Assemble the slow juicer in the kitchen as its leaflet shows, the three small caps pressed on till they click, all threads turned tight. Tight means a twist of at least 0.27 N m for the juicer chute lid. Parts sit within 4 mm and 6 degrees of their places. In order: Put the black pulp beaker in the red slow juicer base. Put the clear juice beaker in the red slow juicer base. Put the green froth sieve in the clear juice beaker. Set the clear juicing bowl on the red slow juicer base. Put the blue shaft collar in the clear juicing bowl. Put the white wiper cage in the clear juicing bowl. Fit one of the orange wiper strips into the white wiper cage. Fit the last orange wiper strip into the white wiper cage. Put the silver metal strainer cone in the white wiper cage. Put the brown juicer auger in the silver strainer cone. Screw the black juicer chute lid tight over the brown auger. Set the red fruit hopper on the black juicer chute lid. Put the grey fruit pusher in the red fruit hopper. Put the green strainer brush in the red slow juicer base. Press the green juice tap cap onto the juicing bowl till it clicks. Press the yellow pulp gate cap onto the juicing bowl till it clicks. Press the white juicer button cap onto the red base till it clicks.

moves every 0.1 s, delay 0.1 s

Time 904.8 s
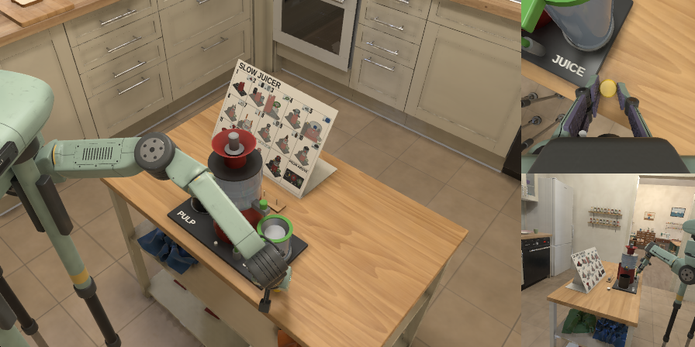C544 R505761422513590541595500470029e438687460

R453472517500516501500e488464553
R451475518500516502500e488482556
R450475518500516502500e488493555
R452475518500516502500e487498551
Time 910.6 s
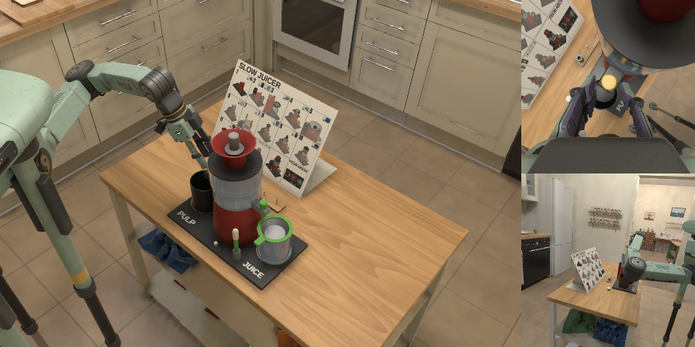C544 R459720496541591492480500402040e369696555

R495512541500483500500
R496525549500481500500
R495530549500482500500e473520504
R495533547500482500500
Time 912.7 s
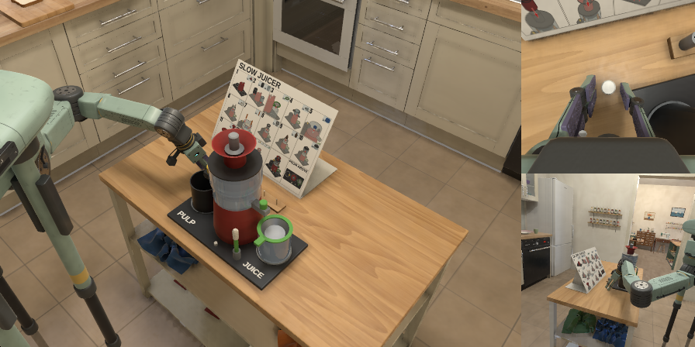C544 R454766535535591522553500415040e350718556

R500505500
hold
hold
R500500499501500500475
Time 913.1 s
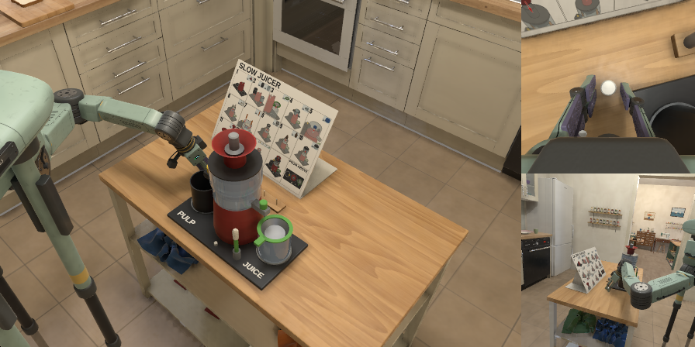C544 R454768535535591522553500415040e349720556

hold
R500500500
hold
hold
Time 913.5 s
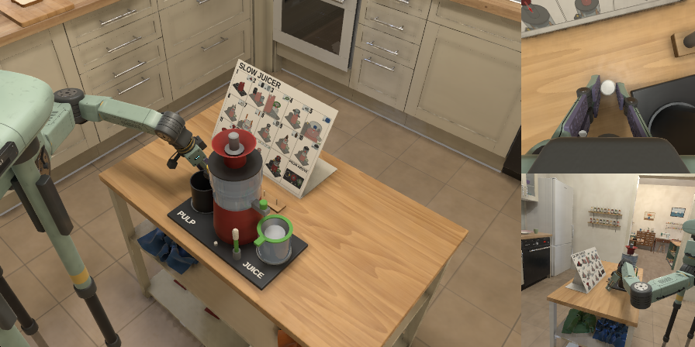C544 R454768535535591523553501415026e350719556

hold
hold
hold
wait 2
R498492499
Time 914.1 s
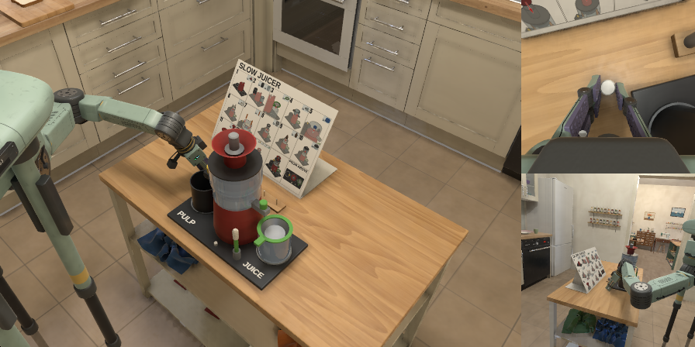C544 R454768535535591523553501415024e350719556

R496483497500499500500
R490471494500497500500
R484464490500495500500e498486502
R479457487500494500500
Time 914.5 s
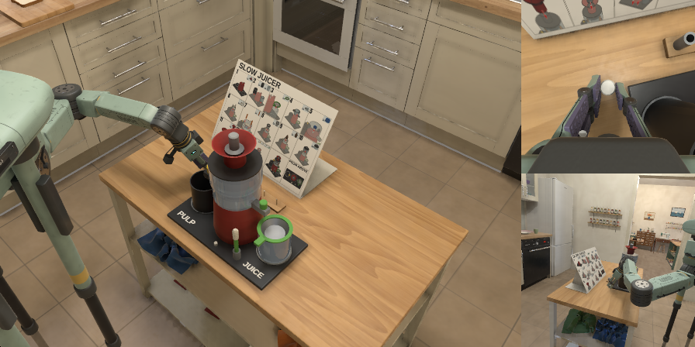C544 R452762533535590524555501416024e349716557

R478455483499493500500
R478459477499493501500
R479465469500493501500e511466502
R480476459500492501500e518458500
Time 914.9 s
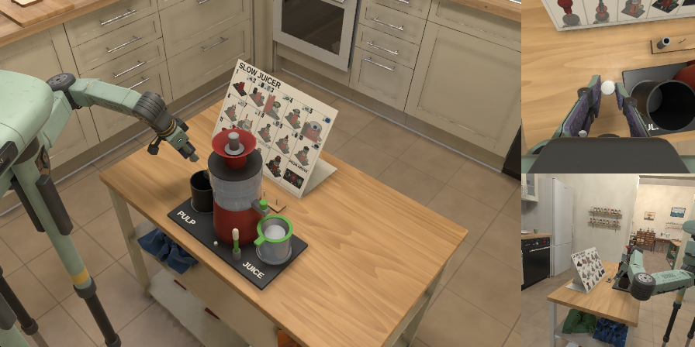C544 R443742525533591527564500423024e349708558

R483488453500492501500e525452497
R488500448500492501500e537457494
R493508447499493500500e545459488
R498512447499493500500e555469483
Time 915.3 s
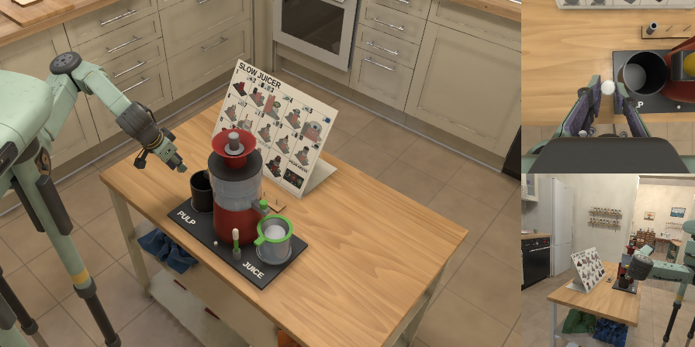C544 R437738505529590531572501430024e359690556

R504512446499493500500e565481478
R512512448499494501500e570494472
R519512450499494501500e569498467
R526512453500494500500e564497462
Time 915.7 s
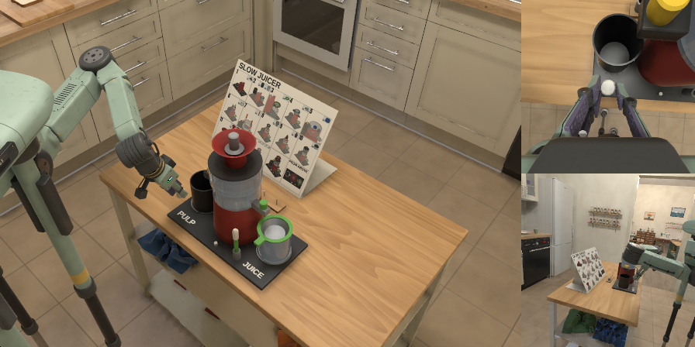C544 R440743484526591533578501438024e384681548

R530511457500494499500e553486458
R533512459499494499500e546488457
R535513461499493500500
R534519469499493500500
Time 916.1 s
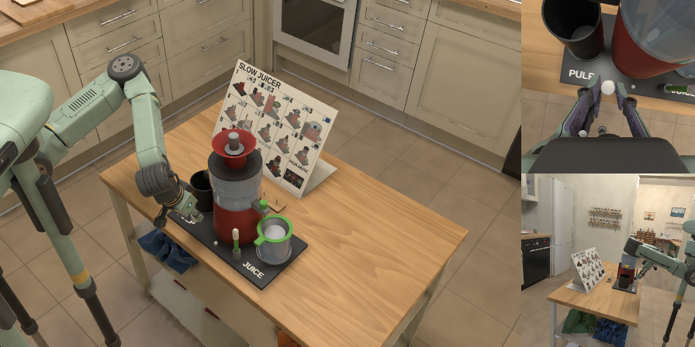C544 R453748466523590536584501445024e409677531

R531523477500494499500
R522522490500495499500
R513518499499497499500
R505511504
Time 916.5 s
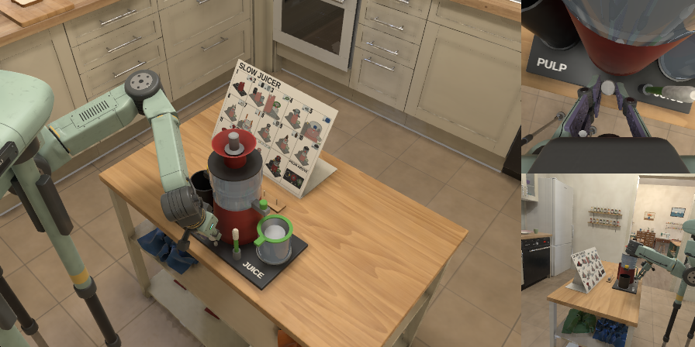C544 R464757458519590538588501453024e421682518

hold
R500500501500500500500
hold
R500501500
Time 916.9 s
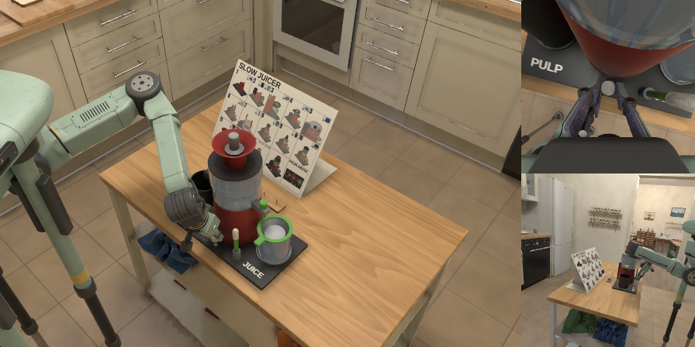C544 R464759459520591538589500453024e421684519

R500506499
R500512499
R500513500
R500511501
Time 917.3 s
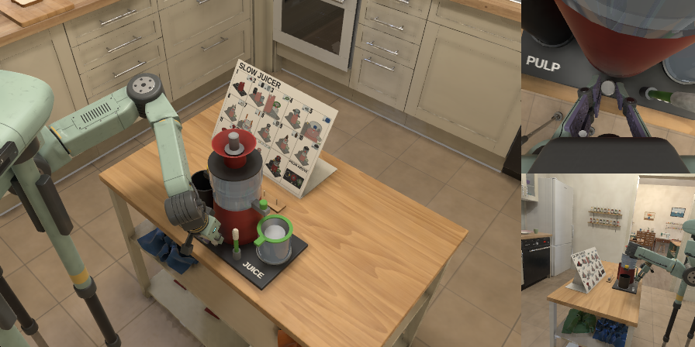C544 R464761459520591538589500454024e422685518

R500509500
R500509499
R500508500
R500507500
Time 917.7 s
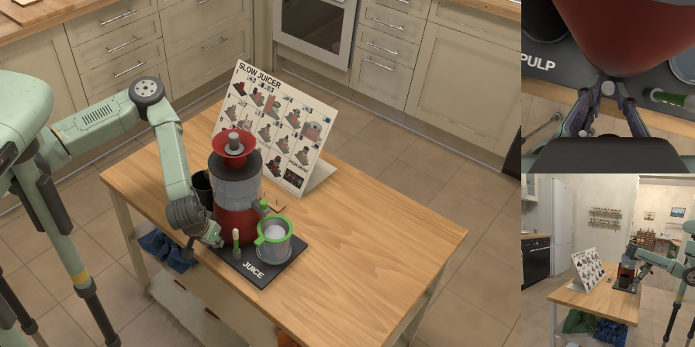C544 R464765459520590538589500454024e423687518

R500507500
hold
hold
R500503500
R500499500
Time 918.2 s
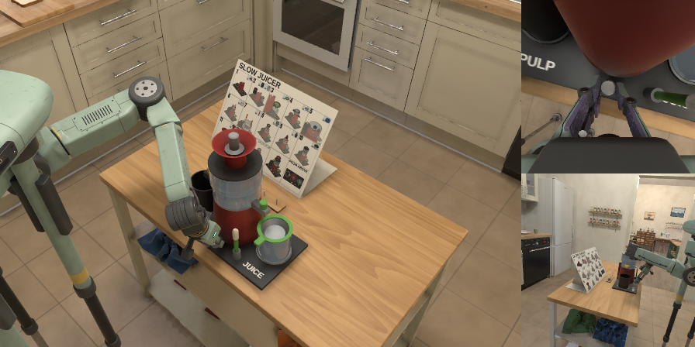C544 R464765459520590538589500454024e423687518

R500498500
hold
hold
R500498500500500500510
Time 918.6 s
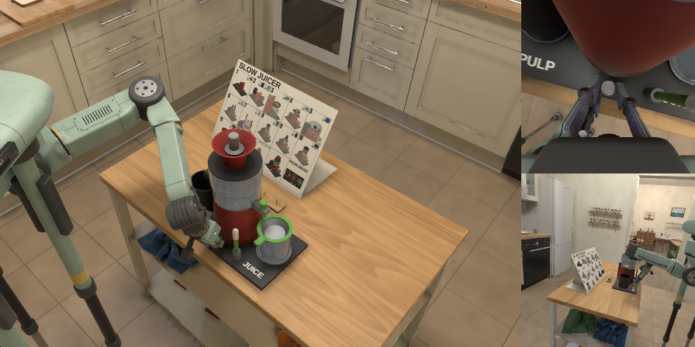C544 R464765459520591538589500453024e422687518

hold
hold
hold
R500497500
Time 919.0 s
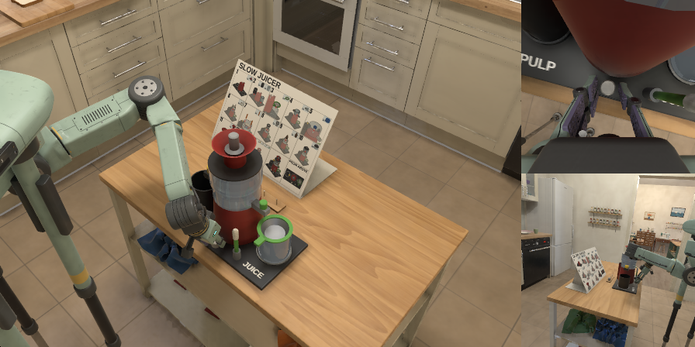C544 R464765459520591538589500453034e422687518

R500489500
R499479498
R497469496
R494463493
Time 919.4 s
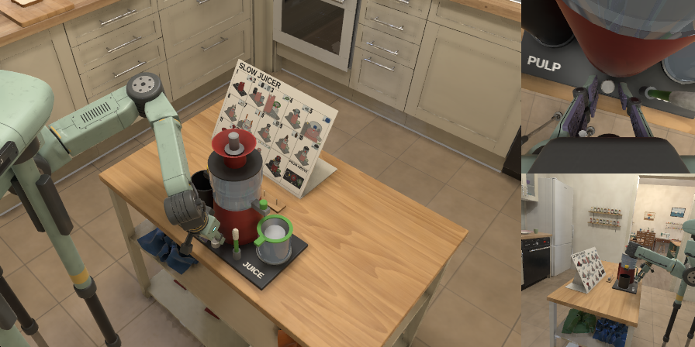C544 R464759458520591537588500453034e422684518

R491460490e498483495
R490460488500499500540
R489460488500500500540
R491465489501500501540
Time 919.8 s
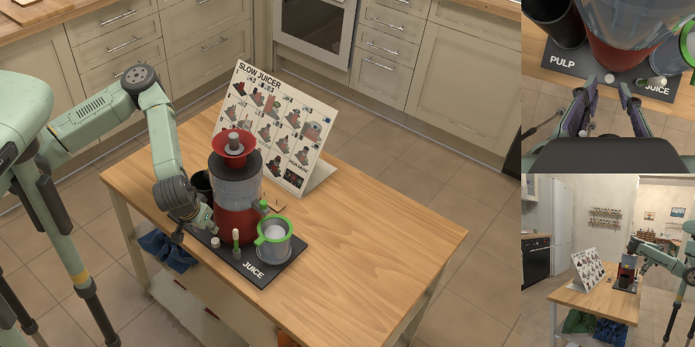C544 R460742454520591537589500454036e421677517

R493475492501500501540
R496485495500500500533
R498493498500500500500
hold
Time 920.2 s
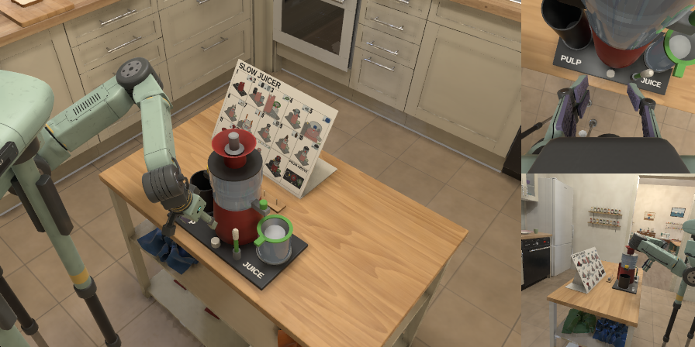C544 R458733451520591538588500453064e420671515

hold
hold
hold
hold
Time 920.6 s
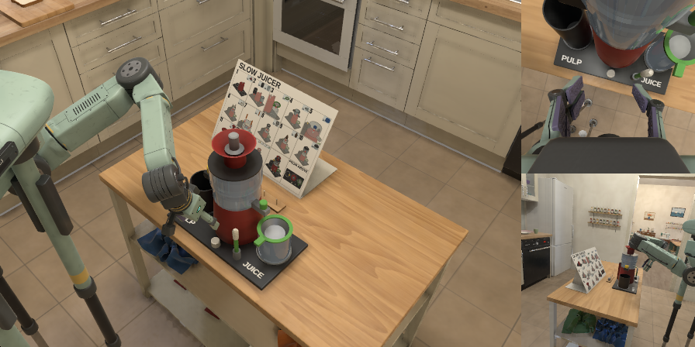C544 R458733451519591538589501453080e420670514

hold
hold
hold
hold
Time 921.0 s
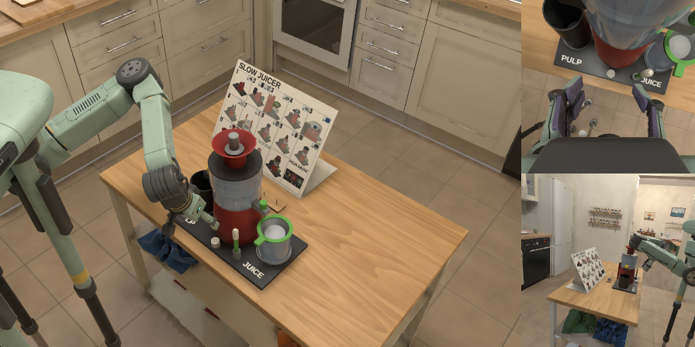C544 R458733451519591538589501453080e420670514

hold
hold
hold
hold
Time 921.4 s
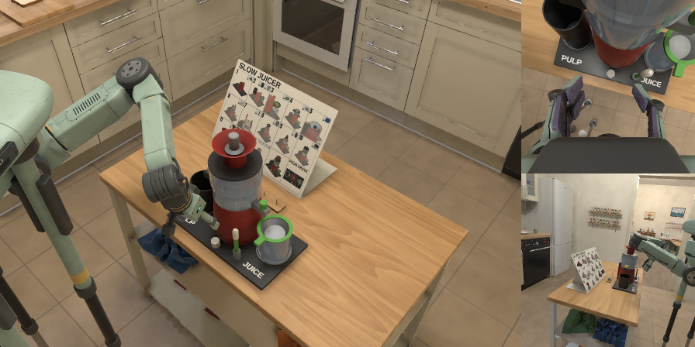C544 R458733451519591538589501453080e420671514

done
